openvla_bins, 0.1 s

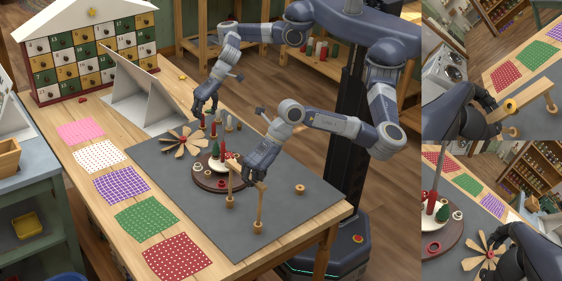R -17 -101 1825, -2 80 59, -81 34 -48, 44, tips 14 17 125, 24 76 126, 6 76 125, -10 41 65, -22 39 59. L 130 118 1449, 0 80 60, 80 -36 48, 18, tips 15 -29 124, 24 -61 125, 7 -61 125, -10 -40 65, -21 -39 59. Base. Camera 1166, 0 -80 -60

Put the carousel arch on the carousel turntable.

124 123 145 128 133 132 115 128 128 128 128 128 128 128 128 128 128 128 128 128 128 128 128 119 122 128 128 128 4 128 128 128 128 129 128 128 128 128 128 128 127 128 128 128 128 128 128
